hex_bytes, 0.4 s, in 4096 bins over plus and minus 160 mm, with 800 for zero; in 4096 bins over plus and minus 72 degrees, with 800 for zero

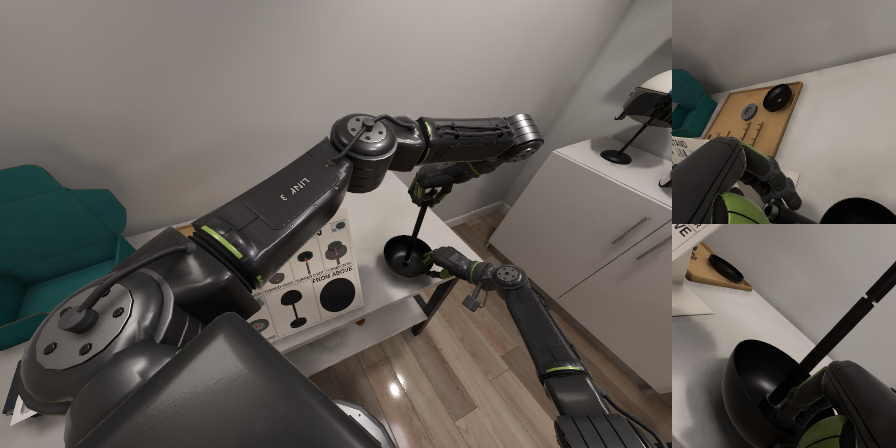R 273 624 397, -23 93 29, -56 -37 74, 0, tips 14 38 124, 23 51 124, 7 53 126, -10 43 56, -22 41 51. L 225 400 457, 0 100 1, 91 0 -41, 10, tips 16 -33 124, 24 -57 124, 6 -58 125, -10 -40 65, -21 -39 59. Base. Head 37 46. Camera 674, 0 73 69, 100 0 0

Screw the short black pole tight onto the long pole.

8028017FF800800800FEA8008008008008008008008008008008008008008008007E480380E7EE7F9CBDFFF7F07B67EB7F88247F780181E7F68018017E380D7F27D9800800800800800
